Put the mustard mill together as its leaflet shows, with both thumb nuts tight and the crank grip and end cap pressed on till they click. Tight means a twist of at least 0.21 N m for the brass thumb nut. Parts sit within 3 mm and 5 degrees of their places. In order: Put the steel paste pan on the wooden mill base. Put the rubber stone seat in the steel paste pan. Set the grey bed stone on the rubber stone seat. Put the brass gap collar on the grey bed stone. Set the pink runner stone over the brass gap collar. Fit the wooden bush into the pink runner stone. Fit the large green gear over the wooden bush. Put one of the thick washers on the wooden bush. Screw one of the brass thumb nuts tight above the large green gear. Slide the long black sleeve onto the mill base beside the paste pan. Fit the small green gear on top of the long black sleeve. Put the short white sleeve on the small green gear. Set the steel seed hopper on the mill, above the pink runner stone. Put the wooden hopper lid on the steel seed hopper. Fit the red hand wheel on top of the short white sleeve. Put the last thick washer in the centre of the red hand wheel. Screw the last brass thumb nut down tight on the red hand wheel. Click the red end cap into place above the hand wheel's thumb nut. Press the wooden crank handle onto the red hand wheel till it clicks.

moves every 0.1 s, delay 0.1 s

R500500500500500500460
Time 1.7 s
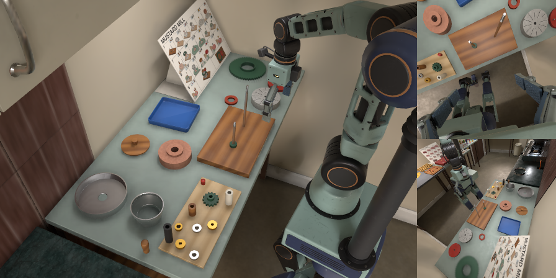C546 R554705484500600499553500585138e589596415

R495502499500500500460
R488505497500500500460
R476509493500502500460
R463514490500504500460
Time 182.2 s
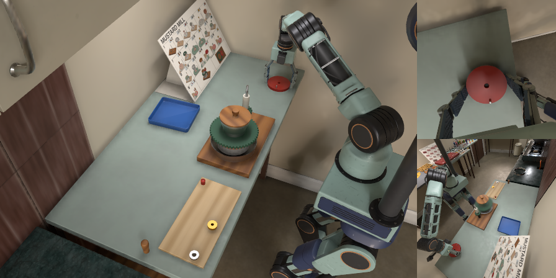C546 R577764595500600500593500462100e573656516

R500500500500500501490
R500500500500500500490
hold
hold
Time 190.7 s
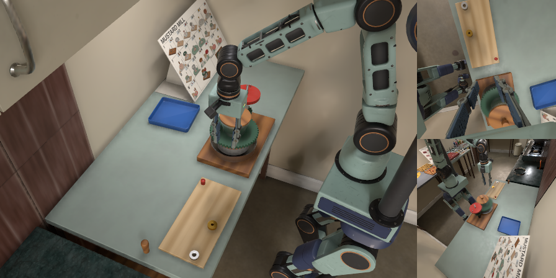C546 R511716452500600501407500537044e586600447

R483518451
R484519452
R484520452
R484521452498500501500
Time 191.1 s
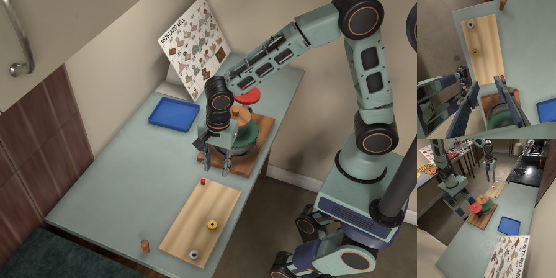C546 R504724431500600501407500537044e575604443

R484521453
R484522453
R484523453
R485524455
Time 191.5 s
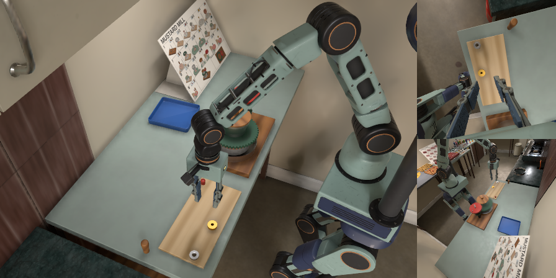C546 R497734411500600500407500537044e563611437

R485526455
R486527457e475523474
R487527461e478523474
R491522473
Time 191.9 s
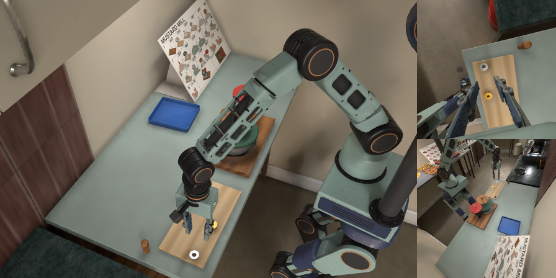C546 R491745392500600501407500537044e551621426

R495516485
R497509494
R499504498
hold
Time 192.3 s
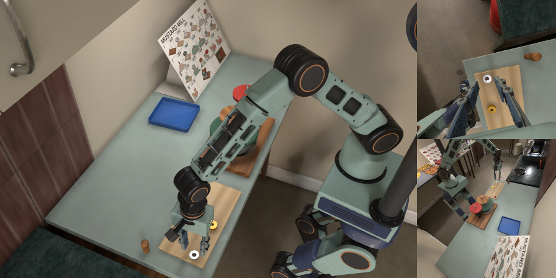C546 R490750387500600500407500537044e549625423

hold
hold
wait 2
R500505502500500499500
R500511503
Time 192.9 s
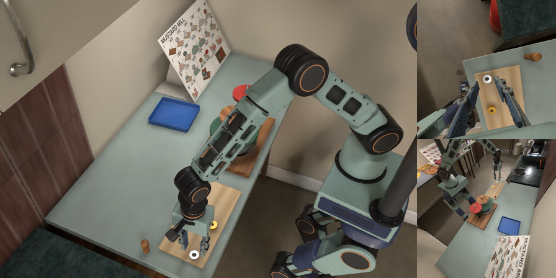C546 R490750388499600500407499537044e548625423

R500517502
R500519501
R500517500
R500512500
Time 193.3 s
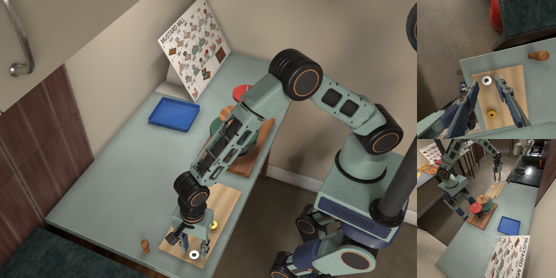C546 R490758389500600500407500537044e545629422

R500506500
R500503500
hold
hold
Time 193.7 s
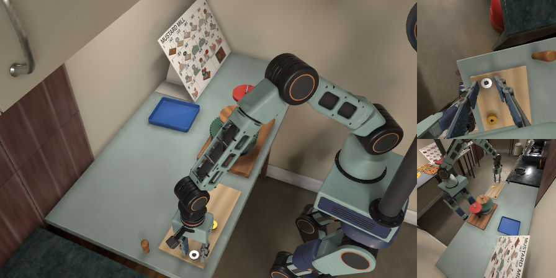C546 R490760389500600500407500537044e544630422

R500499500500500500460
R500499500500500500460
R500500500500500500460
hold
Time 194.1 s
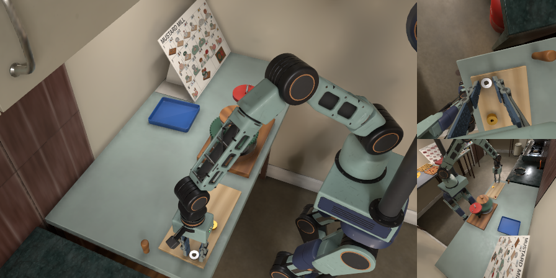C546 R490760389500600500407500537028e544630422

hold
hold
hold
hold
R500492501
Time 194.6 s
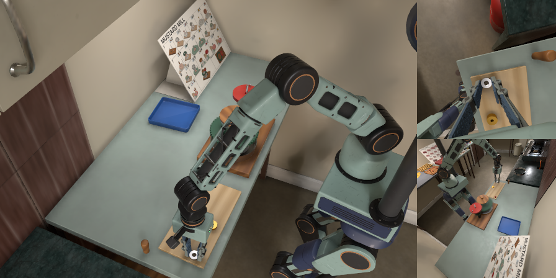C546 R490760389500600500407500537027e544630422

R502483505
R506473517
R510468529
R512467538
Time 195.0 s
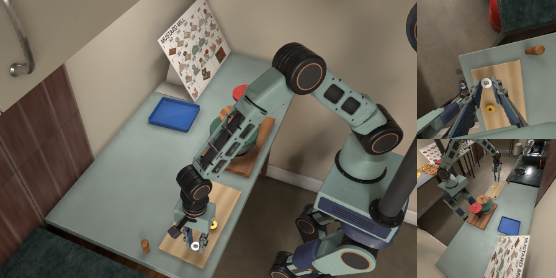C546 R492750395500600500407500537027e550622428

R514468543
R515470544
R515471545
R514473545
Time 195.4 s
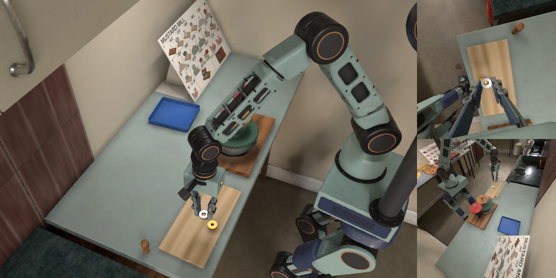C546 R498736415499600499407500537027e563611438

R515474545
R515475546
R516475547
R515476548
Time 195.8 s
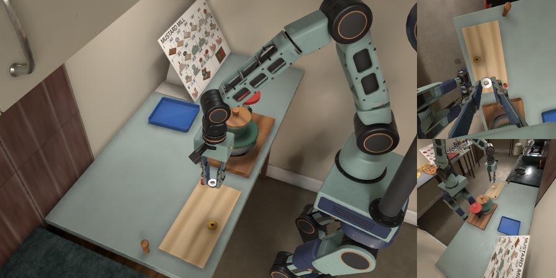C546 R505725435500600499407500537027e576604445

R516477548
R516478548
R516479548
R516480549
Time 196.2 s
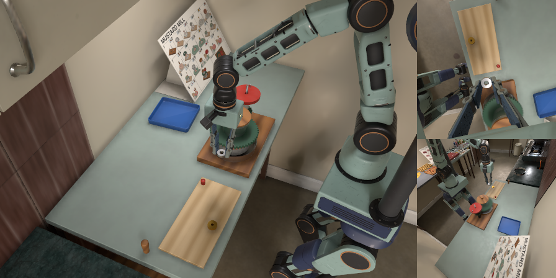C546 R512715455500600499407500537027e587600449

R516480550501500500500
R516482549
R516483550
R516485551501500499500
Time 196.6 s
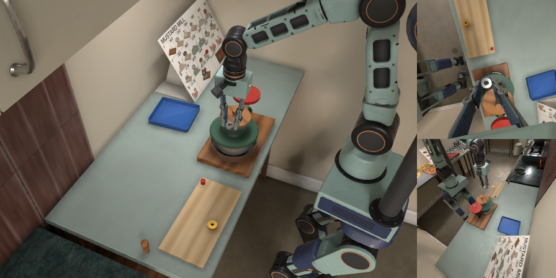C546 R519707477500600499407500537027e593598450

R517486551
R518489552
R517492551
R517495551
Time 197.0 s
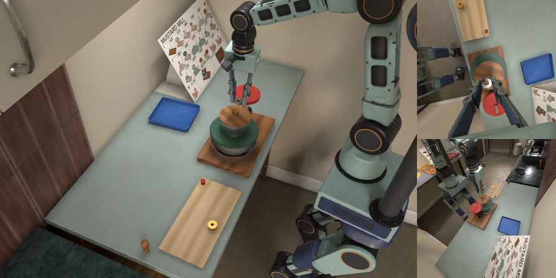C546 R525702497500600499407500537027e594599453

R516498548
R512500537
R508502524
R504501511
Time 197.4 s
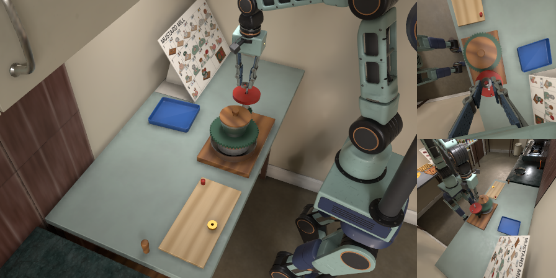C546 R531702516500600499407500537027e592601461

R501501504
R500500501
hold
hold
R500500500
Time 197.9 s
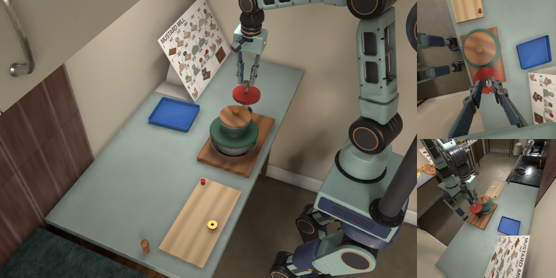C546 R532702517500600500407500537027e592601461

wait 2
R503502506
R505505511
R505508511
R504510508
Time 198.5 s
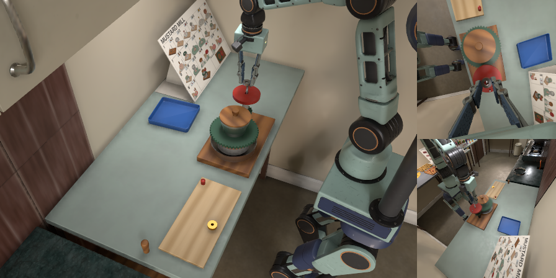C546 R533703520500600500407500537027e591601463

R502511504
R501512501
R500517500
R500521500
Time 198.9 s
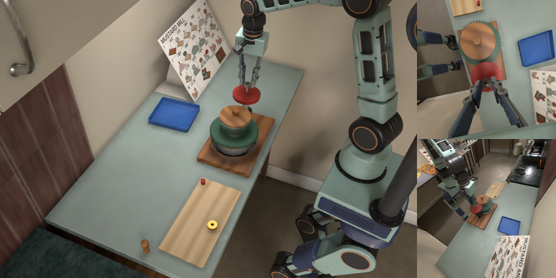C546 R534709522500600500407500537027e590602465

R500519500
R500513500
R500506500
hold
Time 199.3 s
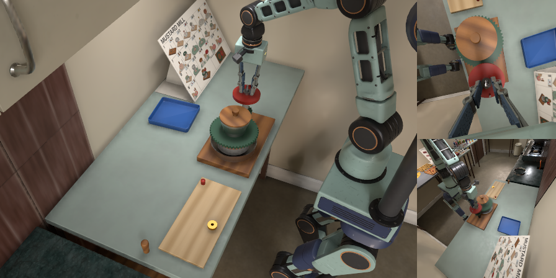C546 R534716522500600500407500537027e588603467

hold
R500502500500500500510
hold
hold
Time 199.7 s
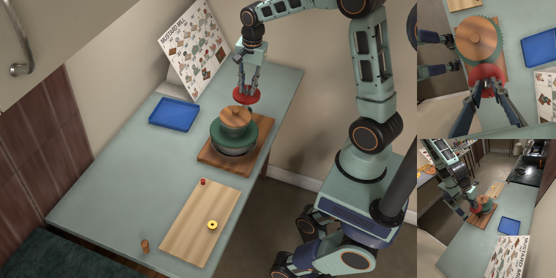C546 R534716522500600500407500537033e588603467

hold
hold
hold
R500492499
R500483498500500500510
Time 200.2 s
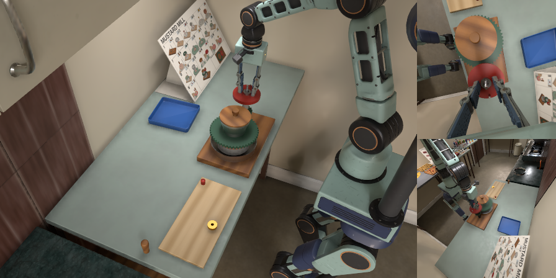C546 R534715522500600500407500537037e588603467

R498472491
R495467481
R490472468500498499500
R487484457500497499500
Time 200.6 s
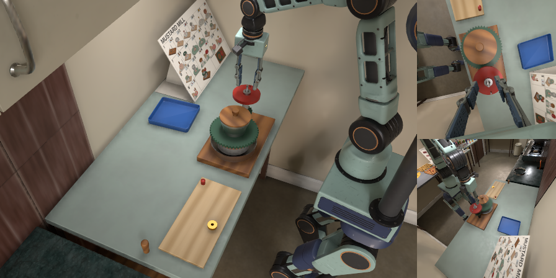C546 R532702513500600500407500536047e593600459

R486496451500497500500
R486504449499496500500
R485510448499496500500
R484514449499496500500
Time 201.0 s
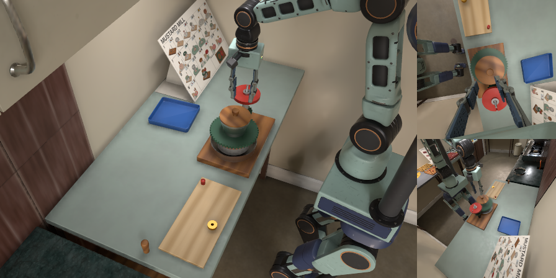C546 R525703491500600501405500531047e596598452

R485516450499496500500
R486519450499496500500
R486521451499497500500
R486522452499497500500
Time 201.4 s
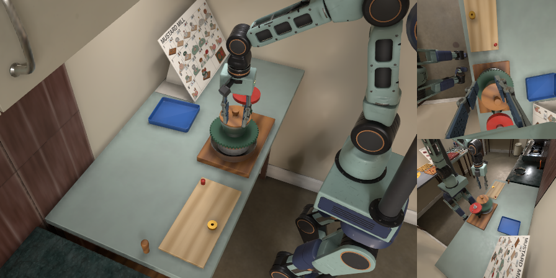C546 R519711470501600500403501526047e593598449

R486522453499496501500
R486523453499496501500
R487525453500497501500
R487526454500497500500
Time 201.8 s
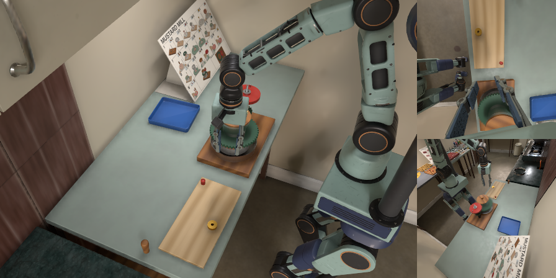C546 R513722449500600501402500521047e585601448

R487527455499497500500e473510492
R486528455499497501500
R487529455499496501500
R487530456499496501500
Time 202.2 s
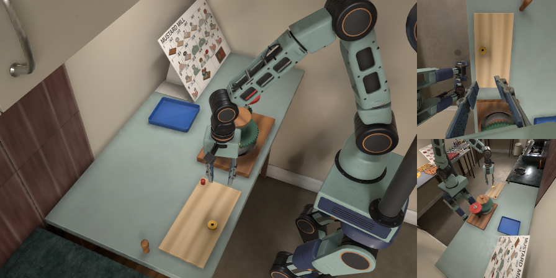C546 R508734429501600500401501515047e572606444

R488532460
R490532463500498501500
R493525475
R496517486
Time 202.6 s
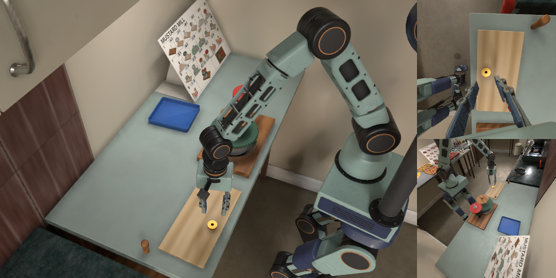C546 R504747414500600501401500512047e559614438

R498509494
R499504498499500500500
hold
hold
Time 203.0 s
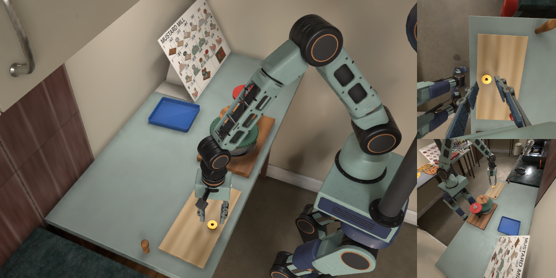C546 R503750412500600500401500512047e557615437

hold
hold
hold
R501505501
R501511501
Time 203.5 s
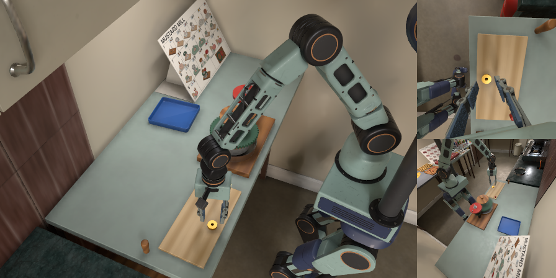C546 R503750413500600500401500512047e557615437

R501518501
R501520501
R500517501
R500511500
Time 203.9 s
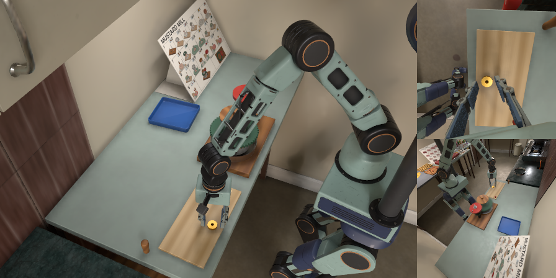C546 R504758413500600500401500512047e553618436

R500506499
R500503500
R500501500
hold
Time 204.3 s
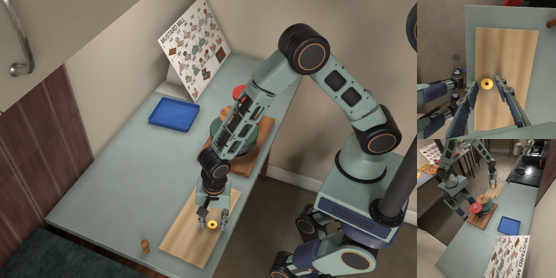C546 R503760413500600500401500512047e551620436

R500500500500500500460
R500500500500500500460
R500500500500500500460
R500500500500500500461
hold
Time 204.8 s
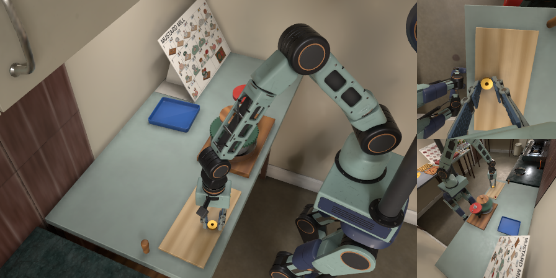C546 R503760413500600500401500512029e551620436

hold
hold
hold
R500491501
R501482505
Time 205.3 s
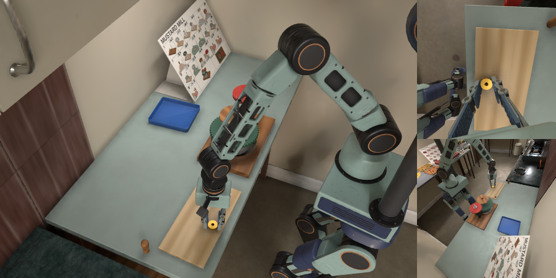C546 R503760413500600500401500512029e552619436

R505470515500499500500
R508464527500498500500
R511461535500498500500
R512463538500498499500
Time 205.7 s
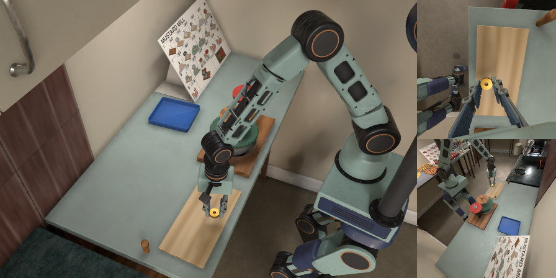C546 R506746421499600500401499510029e564610443

R512465540500497499500
R512466542501496499500
R512467543501496499500
R513469544500497499500
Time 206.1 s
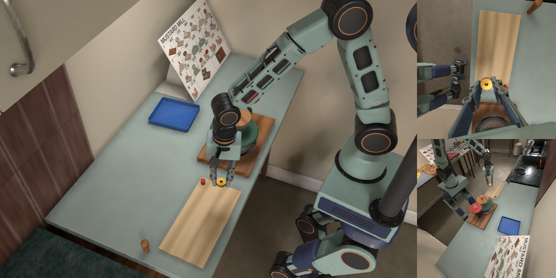C546 R511731439499600500400499506029e579603449

R513470545500497499500
R514471546501497500500
R514473546501497500500
R514474546501496499500
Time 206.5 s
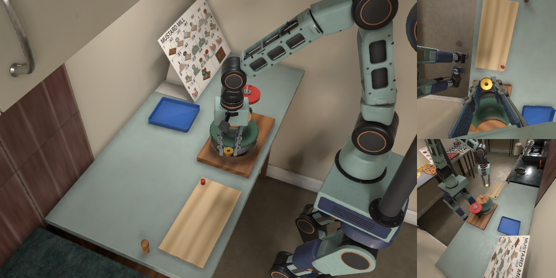C546 R517717459499600500400499501029e592599450

R513475547501496499500
R514476549501497499500
R515479549500497500500
R515481550500496500500
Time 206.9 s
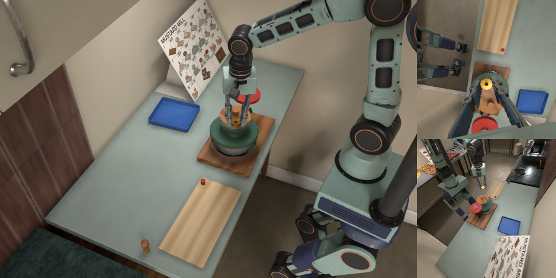C546 R523707480500600500400500495029e597598451

R515485550501496499500
R515489551501496499500
R515494551501496500500
R515499549501496500500
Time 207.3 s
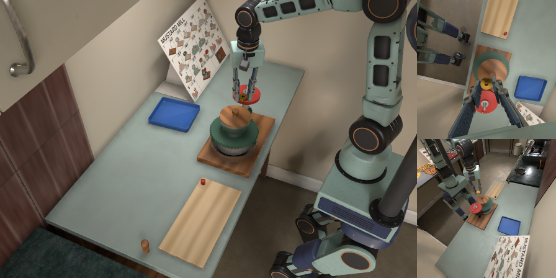C546 R530701502500600499401500489029e596599456

R510503537
R506504523
R503503511
R502501505
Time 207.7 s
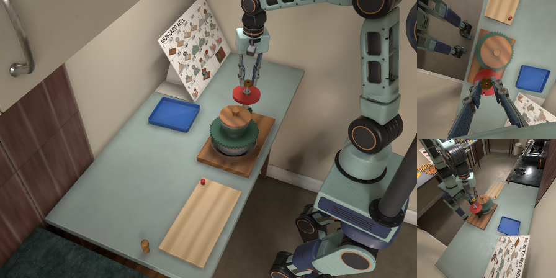C546 R534702516500600500401500486029e594600461

hold
hold
hold
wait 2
R500502505
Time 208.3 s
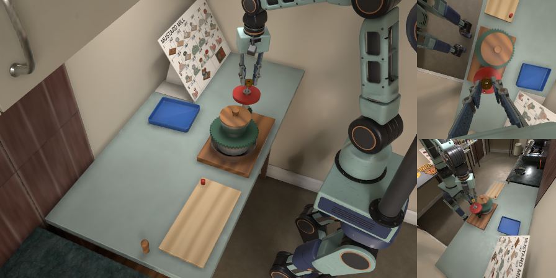C546 R534702517500600500401500486029e594600461

R499505510
R499507512
R500508509
R500508505
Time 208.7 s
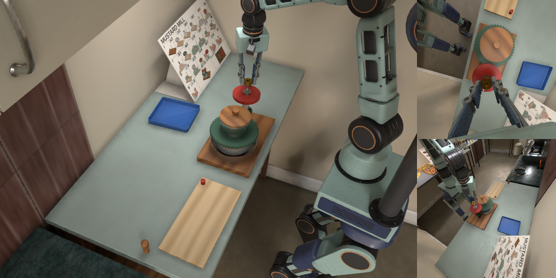C546 R534705521500600500401500486029e592602465

R500509502
R500512500
R500515500
R500513500
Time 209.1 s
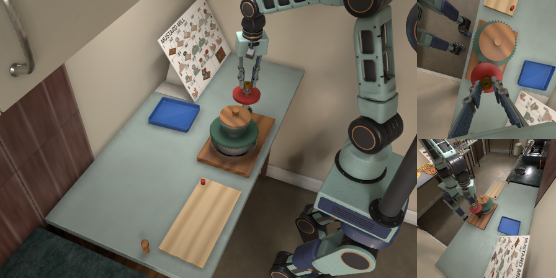C546 R534709521500600500401500486029e592602466

R500509500
R500505499
hold
hold
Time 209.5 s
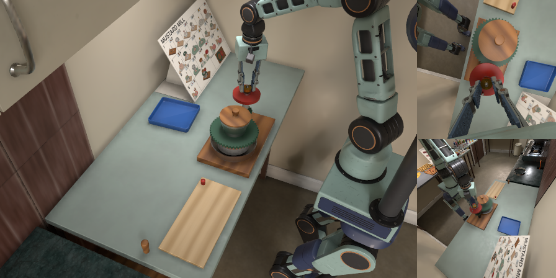C546 R534712521500600500401500486029e591603467

R500501500500523500500
R500501500500547500500
R500501500500556500500
R500501500499556501500
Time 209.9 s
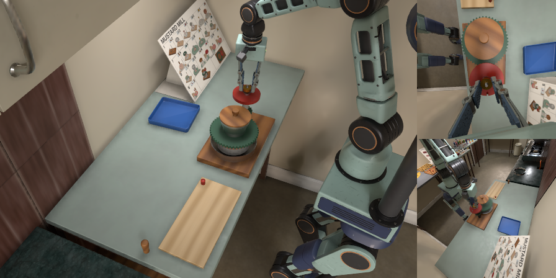C546 R534712521501600500408500540029e589603466

R500501500499557501500
R499501500500558500500e492500493
R499501500500556500500
R499501500500556501500
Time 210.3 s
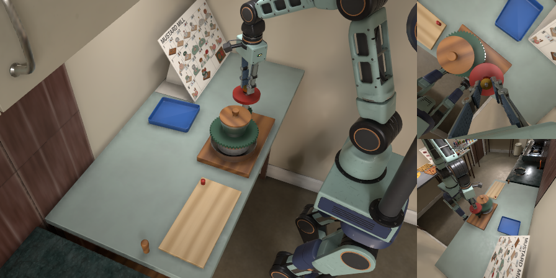C546 R534712521500600500471500596029e587603464

R499501500500556501500
R499501500500556501500
R499501500500557501500
R499502500499556501500
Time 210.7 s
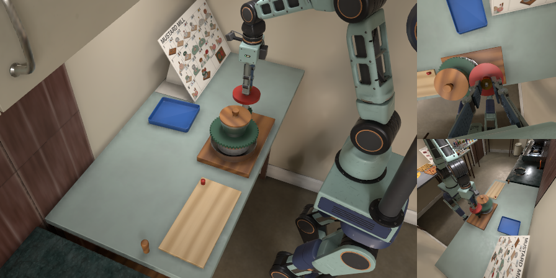C546 R534712521500600500552500585029e585603461

R499502500499557501500
R499501500500557500500
R499501500500556500500
R500502501499556501500
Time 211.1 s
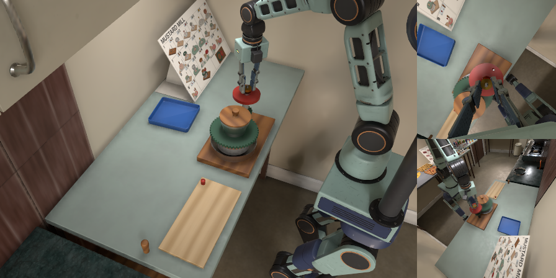C546 R534712521500600500599500517029e582603459

R500502501500557501500
R500502501500557501500
R500502500500557501500
R500502500500556501500e490502492
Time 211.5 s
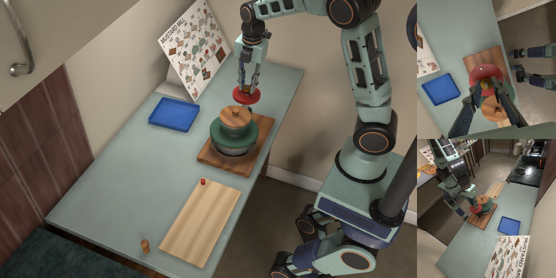C546 R534713521500600500577500437028e580604457

R500502500500557501500
R500502500500557500500
R500502500500555500500
R500502500500552500500
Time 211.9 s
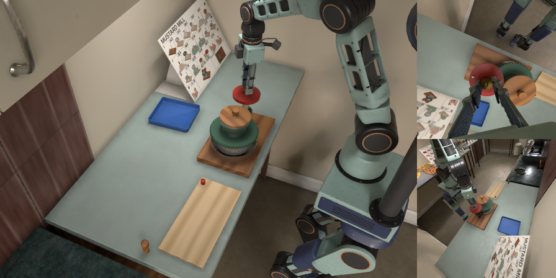C546 R534713521500600500503500400028e575605454

R500502500500532500500
R500501500500511500500
hold
hold
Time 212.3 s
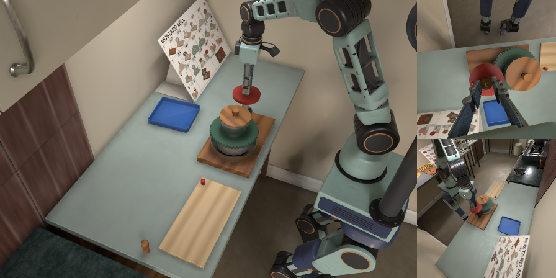C546 R534713521500600500474500404028e574606452

R500502500500500500511
hold
hold
hold
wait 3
